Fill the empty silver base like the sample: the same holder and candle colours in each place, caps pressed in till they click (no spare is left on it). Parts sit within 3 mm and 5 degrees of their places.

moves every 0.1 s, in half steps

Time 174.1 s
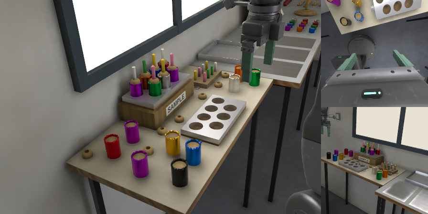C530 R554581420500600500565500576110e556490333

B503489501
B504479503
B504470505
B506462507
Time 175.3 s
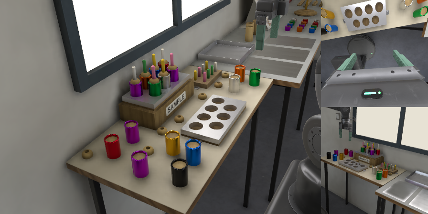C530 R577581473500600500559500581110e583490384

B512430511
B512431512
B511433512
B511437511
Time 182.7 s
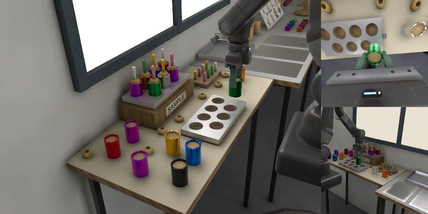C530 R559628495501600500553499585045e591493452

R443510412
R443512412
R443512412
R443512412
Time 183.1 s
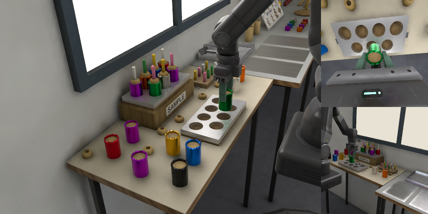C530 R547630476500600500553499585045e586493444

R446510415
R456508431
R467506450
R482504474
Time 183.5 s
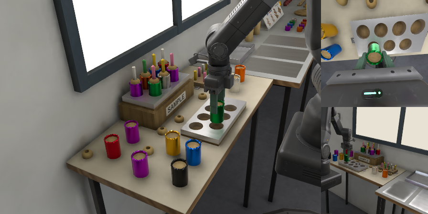C530 R538632463500600500553500585045e581494439

hold
R500498500
hold
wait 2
R501500502
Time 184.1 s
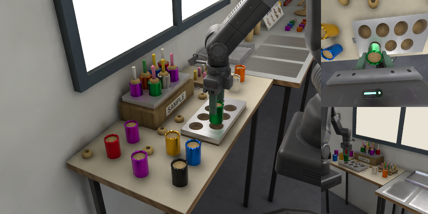C530 R538632462500600500553500585045e581495438

hold
R501500502
hold
hold
R503512501
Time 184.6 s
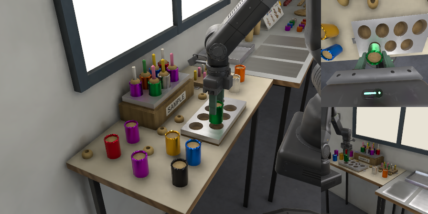C530 R538632463500600500553500585045e581495439

R504524501
R504526499
R502520499
R502516499
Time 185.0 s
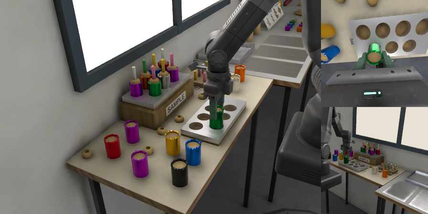C530 R538636463500600500553500585045e575497440

R502516499
R502518499
R500516500
R503510501
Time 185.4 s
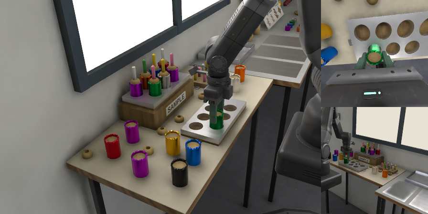C530 R538641463500600500553500585045e571498440

hold
hold
R500498500
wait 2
R502500499
R502500499500500500510
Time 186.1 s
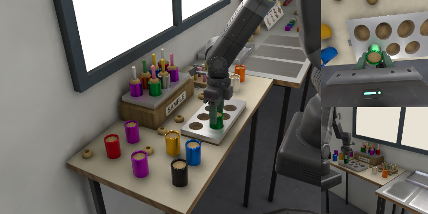C530 R538641463500600500553500585045e571498440

R502500499500500500507
hold
hold
hold
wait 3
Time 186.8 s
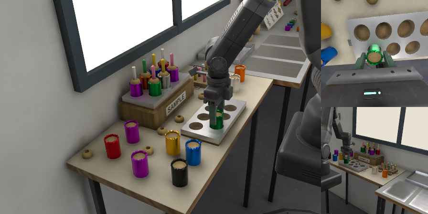C530 R538641463500600500553500585052e571499440

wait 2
R500474500
R496452499500500500512
R471442497
R441448495
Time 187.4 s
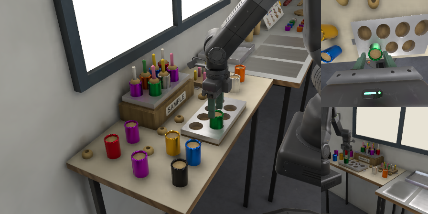C530 R536633462500600500553500585052e578495439

R415468494
R402490492
R395502491
R395504491
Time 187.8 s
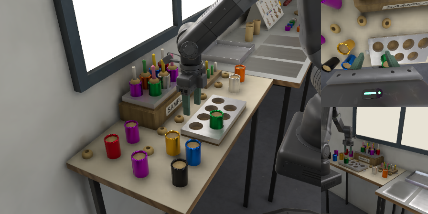C530 R515629461501600500553500585064e569499438

R397506490
R397508490
R395508493
R395506493
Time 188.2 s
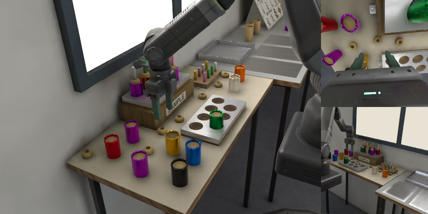C530 R492631459501600500553500585064e555507438

R397506492
R403506490
R421504492
R444502497
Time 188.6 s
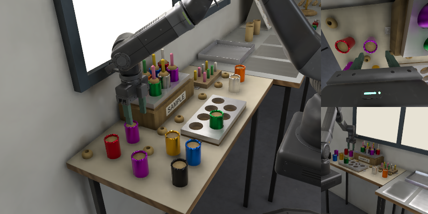C530 R471632458501600500553500585064e542517437

R472500499
hold
R502498499
hold
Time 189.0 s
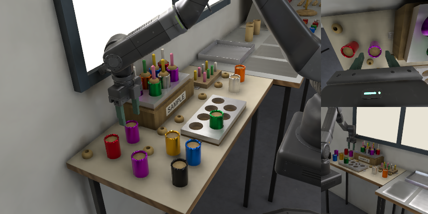C530 R468633457500600500553500585064e540519437

hold
hold
R504498501
R504496501
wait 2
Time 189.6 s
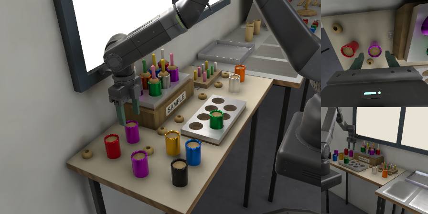C530 R468632457500600500553500585064e540519437

hold
R504522501
R505544502
R504550501
R503540501
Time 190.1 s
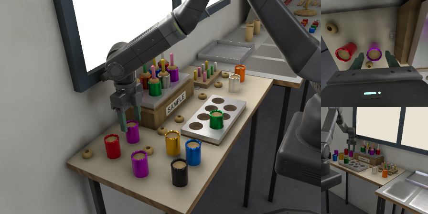C530 R468640458501600500553500585064e537522437

R502522499
hold
hold
R503496501500500500476
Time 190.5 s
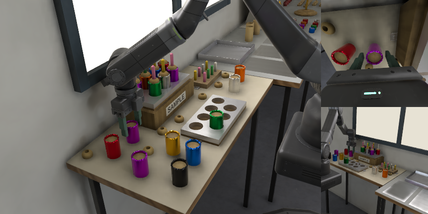C530 R468643457500600500553500585064e535523437

hold
hold
hold
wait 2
R503498501501500502493
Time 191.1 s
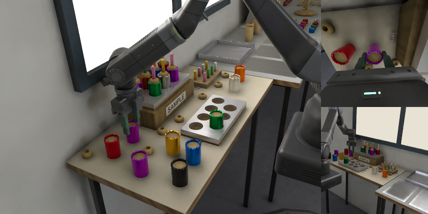C530 R468643458501600500553500585046e535523437

R503498501501500502504
hold
hold
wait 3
R502474499
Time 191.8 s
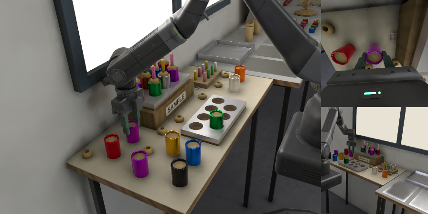C530 R468643458500600500553500585046e536523437

R504448501
R515420505
R527406511
R549410519
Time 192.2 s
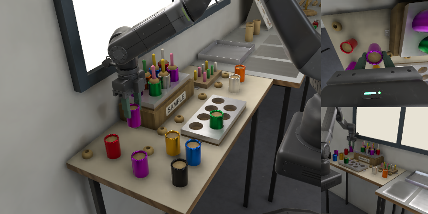C530 R472625459500600500553500585046e544515437

R568426525
R584452534
R596474536
R601492539
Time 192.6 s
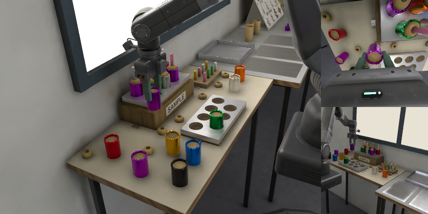C530 R490617466499600500553500585046e559504440

R601502539
R601506539
R603506538
R603506538
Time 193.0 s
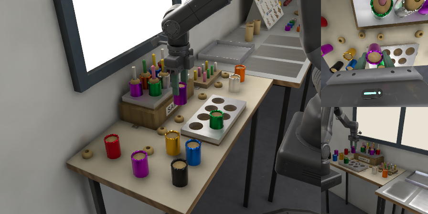C530 R512618474499600500553500585046e572498442

R600508537
R600508537
R600508537
R601510539
